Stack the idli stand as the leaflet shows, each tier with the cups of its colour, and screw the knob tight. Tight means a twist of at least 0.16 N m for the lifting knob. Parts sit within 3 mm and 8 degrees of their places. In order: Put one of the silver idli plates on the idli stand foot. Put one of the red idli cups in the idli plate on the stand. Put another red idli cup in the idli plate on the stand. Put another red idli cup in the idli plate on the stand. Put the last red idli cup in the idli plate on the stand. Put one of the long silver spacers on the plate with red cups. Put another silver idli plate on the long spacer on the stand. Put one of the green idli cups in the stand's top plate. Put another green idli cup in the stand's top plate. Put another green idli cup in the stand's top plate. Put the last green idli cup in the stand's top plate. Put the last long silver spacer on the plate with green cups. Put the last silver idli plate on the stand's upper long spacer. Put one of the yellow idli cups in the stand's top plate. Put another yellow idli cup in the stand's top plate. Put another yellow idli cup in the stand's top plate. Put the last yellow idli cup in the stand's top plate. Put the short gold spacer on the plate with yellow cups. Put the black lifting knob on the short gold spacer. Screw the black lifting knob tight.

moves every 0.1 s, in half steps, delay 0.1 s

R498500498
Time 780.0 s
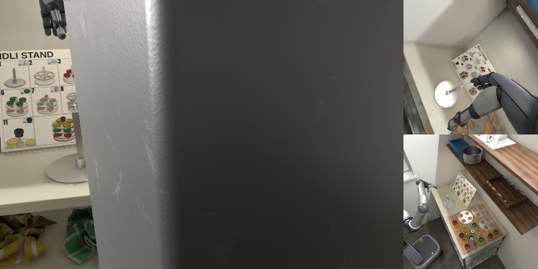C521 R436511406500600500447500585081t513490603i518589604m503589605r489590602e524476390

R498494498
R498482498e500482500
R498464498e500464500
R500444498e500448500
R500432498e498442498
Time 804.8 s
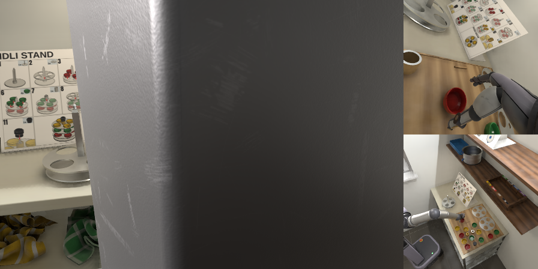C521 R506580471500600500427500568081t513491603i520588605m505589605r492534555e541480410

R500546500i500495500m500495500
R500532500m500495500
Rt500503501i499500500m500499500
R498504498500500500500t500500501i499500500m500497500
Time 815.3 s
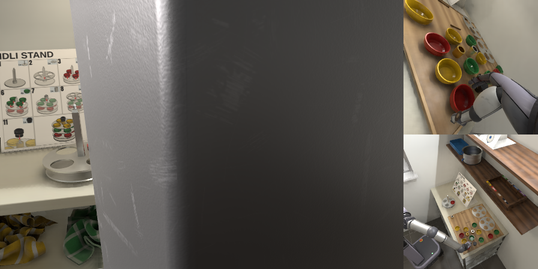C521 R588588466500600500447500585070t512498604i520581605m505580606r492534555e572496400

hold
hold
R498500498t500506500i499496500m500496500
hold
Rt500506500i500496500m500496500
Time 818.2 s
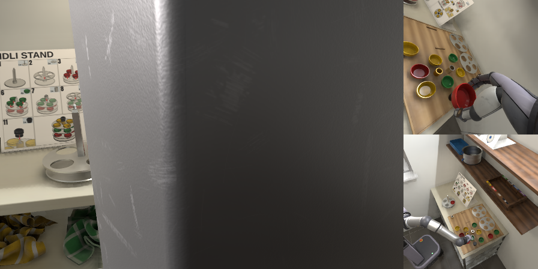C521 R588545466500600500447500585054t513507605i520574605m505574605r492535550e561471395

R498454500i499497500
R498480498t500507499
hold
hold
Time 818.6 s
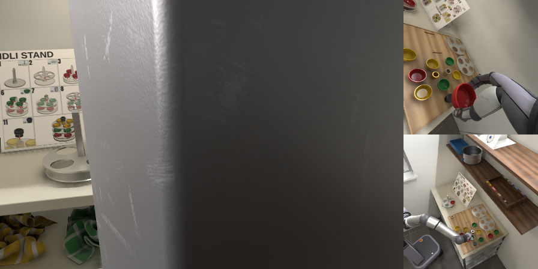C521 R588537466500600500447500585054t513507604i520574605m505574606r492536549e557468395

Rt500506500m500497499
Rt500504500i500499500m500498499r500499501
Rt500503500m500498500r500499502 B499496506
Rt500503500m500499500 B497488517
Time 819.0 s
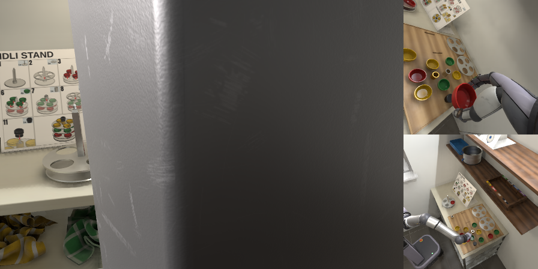C521 R587537466500600500447500585055t513507604i520574605m505574605r492535549e557468395

Rt500502500i500499500r500499502 B495479531
Rm500498500r500500502 B494470543
Rt500504500i500498500m500497500r500500502 B492463554
Rt500505500r500500501 B491456563
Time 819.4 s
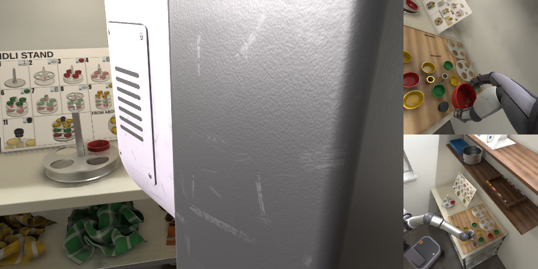C521 R581537477500600500439500579055t512507604i520574605m505574605r492534552e558468402

Ri500497500r500500499 B490451570
Ri500498500 B490447576
Rt500504500m500498500 B490445580
Ri499499500 B490444581
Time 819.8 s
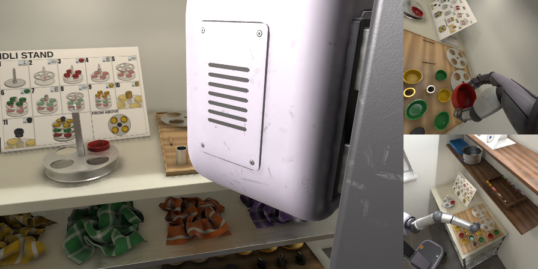C521 R565537498500600500424500565055t512507604i520574605m505574605r492534551e558468419

Rt500503500r500500501 B490445580
Rm500499500 B491447577
Rm500498500 B491450572
Rr500500501 B492455564
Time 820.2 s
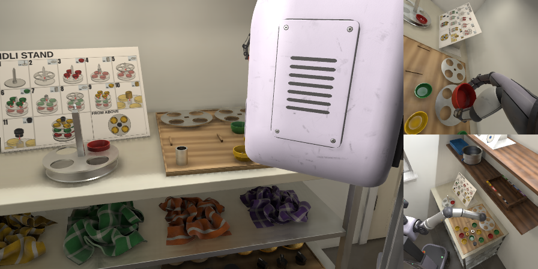C521 R543537517500600500411500546055t512507604i519574605m505574605r492534552e553468438

Rt500504500 B492462555
B494470544
Rr500500499 B495478533
B497487520
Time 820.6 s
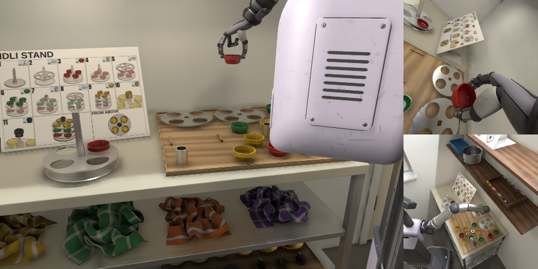C521 R526537526500600500405500532055t512507604i519574605m505574605r492534553e547467451

hold
hold
hold
hold
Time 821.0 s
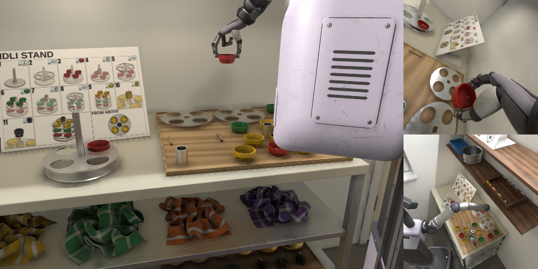C521 R523537527500600500405500530055t512507604i519574605m505574605r492534552e546467453

hold
hold
hold
hold
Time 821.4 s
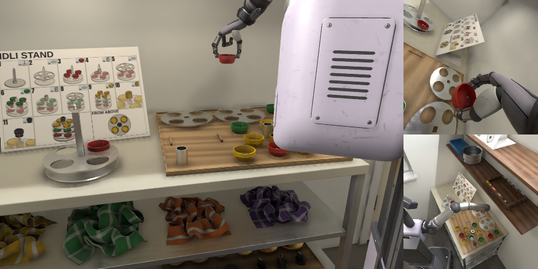C521 R523537527500600500405500530055t512507604i519574605m505574605r492534552e546468453

R465494474500496500500
R427494448500490500500
R388504421500484500500
R365516404500480500500
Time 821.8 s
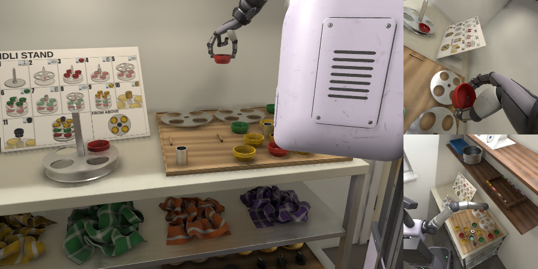C521 R517537523500600500404500528055t512507604i519574605m505574605r492534552e544466452

R354528396500478500500e439476461
R350536395500478500500
R350542395500478500500
R350544395500478500500
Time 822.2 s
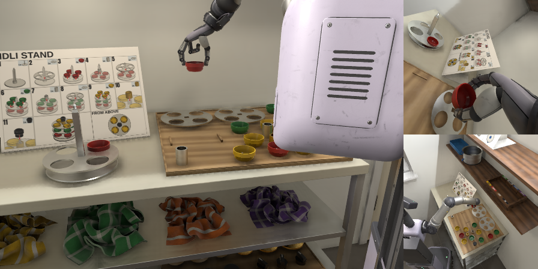C521 R493541507500600500401500516055t512507604i519574605m505574605r492534552e535461445

R351546393500478500500
R351548393500478500500e427520477
R352550396500480500500e421528475
R352552396500480500500e417538475
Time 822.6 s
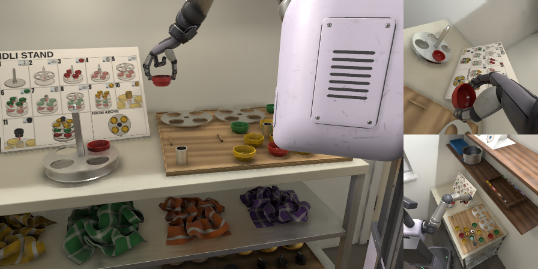C521 R469549491501600500400501504055t512507604i519574605m505574605r492534552e525462441

R352554396500480502500e416546474
R354556396500478502500e414556472
R356558396500478502500e411566467
R356562398500480502500
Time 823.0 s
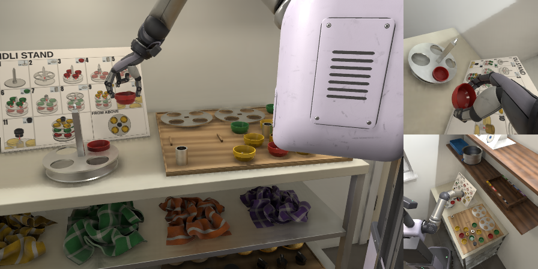C521 R446558475501600500400501492055t512507604i519574605m505574605r492534552e511469436

R356566398500480502500
R361570403500480502500
R377572413502482502500
R403570429502486502500
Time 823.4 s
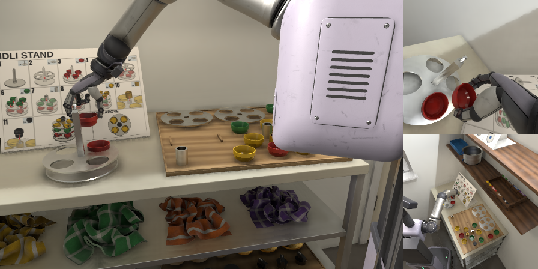C521 R423569459501600500402501481055t512507604i519574605m505574605r492534552e496483430

R438550452
R468526475
R489506492500498502500
hold
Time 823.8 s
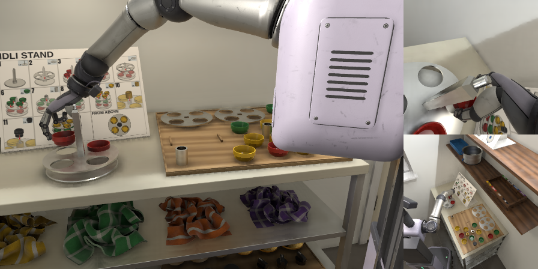C521 R412577452500600500403500476055t512507604i519574605m505574605r492534552e490497426

hold
hold
hold
hold
hold
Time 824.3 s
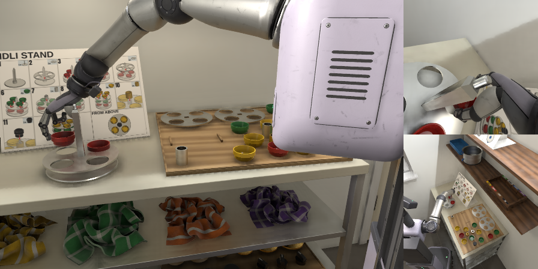C521 R412577452500600500403500476055t512507604i519574605m505574605r492534552e489498426

hold
hold
R502496498
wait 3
R504518501
R506536501502500500500
R506548501
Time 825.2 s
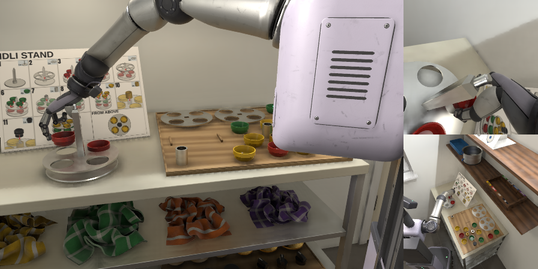C521 R412579452500600500403500476055t512507604i519574605m505574605r492534552e490498427

R504544499
R503530496
hold
R500504498
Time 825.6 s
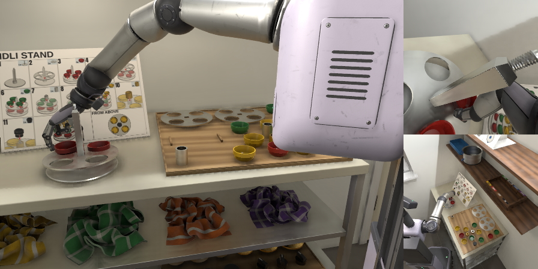C521 R413585452500600500403500476055t513507604i519574605m505574605r492534552e489503428

hold
hold
hold
Rt499503500i501499500
R500496498t500501500i500499500m500499500
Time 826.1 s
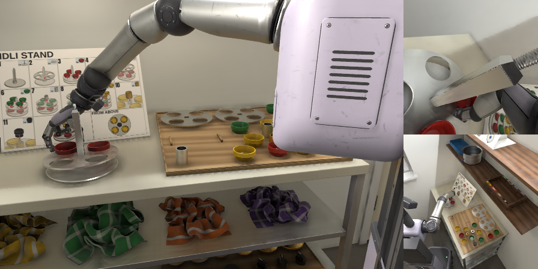C521 R413586452500600500403500476055t513507604i519574605m505574605r492534552e489503428

Rt500499500i500501500m500501500
R500490498t500498500i499503500m500503500
R500460498t500497500i500504500m500504500
R503420496t500496500i500505500m500505500e503440486
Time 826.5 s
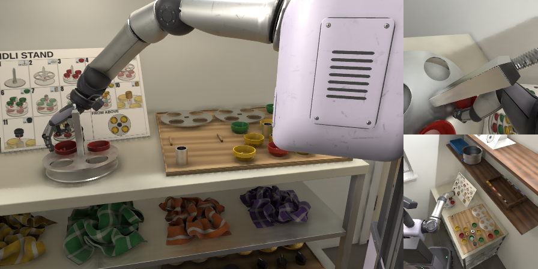C521 R413585452500600500403500476059t513505604i519576605m505576605r492534552e489503428

R506372499500502500500t500494500r500500502e511406476
R520346504500508500500
R554350524500526500500r500499503
R596374547500546500500
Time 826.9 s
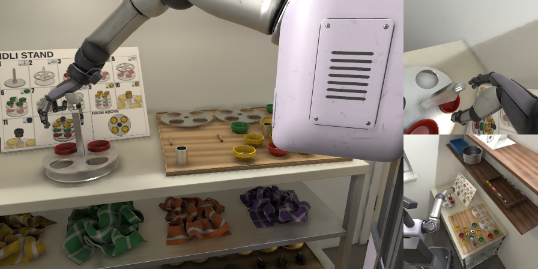C521 R414566453500600500402500478068t513499604i520580605m505580605r492534554e491491425

R634408565500564500500
R656436574500576500500e583378483
R667460580500580498500
R669474580500582498500
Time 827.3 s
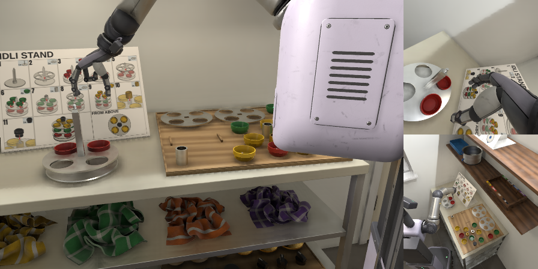C521 R434551463499600500401499512069t513499604i520580605m505580605r492533555e502468423

R671484583498584498500
R671492583498584498500
R673500583500584498500
R673504583500584498500
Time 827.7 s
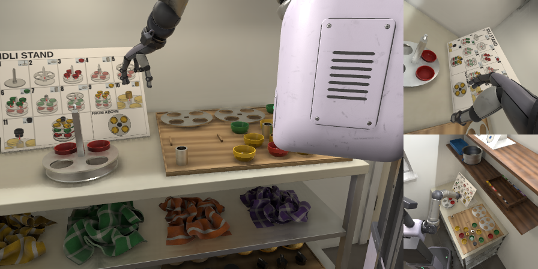C521 R461548477499600500417499555069t513499604i520580605m505580605r492533555e516456423

R673510583500584498500
R671512583500584498500
R671516583500584498500
R671520583500584498500
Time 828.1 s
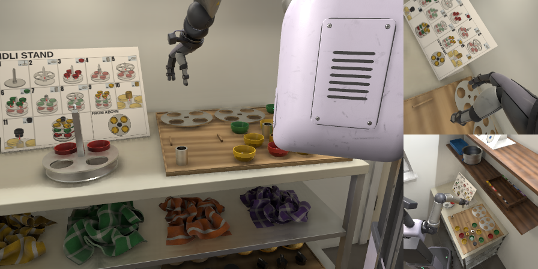C521 R488550490499600500450500586069t513499604i520580605m505580605r492533555e529452428

R671524583500584498500e525512536
R669526582500584498500e512520539
R668528584500584498500
R668530584500584498500
